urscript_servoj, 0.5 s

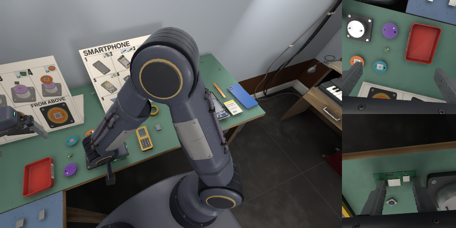R joints -47 42 1 118 -49 37 98, 346 36 17, 27 -4 -96, 16 99 0, 40. L joints -19 11 -12 95 -18 77 11, 420 240 212, 0 0 -100, 0 100 0, 110. Torso joints 454. Base. Camera 35 -35 638, 50 -29 -82, -50 -87 0
servoj([-0.8287, 0.7281, 0.0089, 2.0584, -0.8581, 0.6466, 1.7186]) # right
rq_move(163) # right
servoj([-0.3231, 0.1877, -0.2142, 1.6585, -0.3168, 1.3517, 0.1892]) # left
rq_move(0) # left
set_torso([0.454])
set_base([0.000, 0.000, 0.0000])

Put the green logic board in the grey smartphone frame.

servoj([-0.8329, 0.7380, 0.0021, 2.0595, -0.8660, 0.6380, 1.7287]) # right
rq_move(175) # right
